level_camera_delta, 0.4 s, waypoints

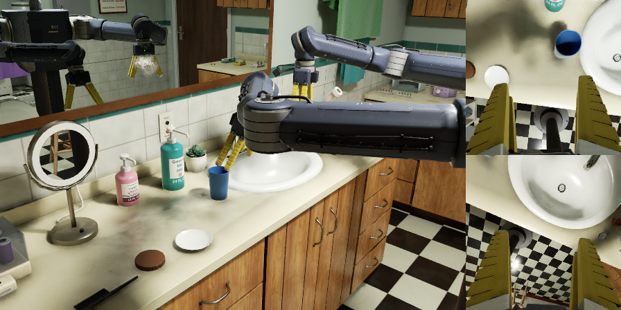R 242 398 1412, 0 100 0, 37 0 93, 110. L 8 484 1167, -28 95 16, 49 0 87, 110. Camera 668, 0 37 93, 100 -1 0

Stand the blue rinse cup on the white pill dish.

R500500500500500500500 L471532586505504508500
